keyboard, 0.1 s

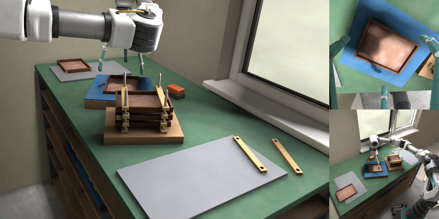R -143 363 1111, 0 100 0, 0 0 -100, 175, tips 0 -94 200, 82 47 200, -82 47 200. Base. Camera 1290, 4 44 90, 100 -8 0

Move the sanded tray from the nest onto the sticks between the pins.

> w1
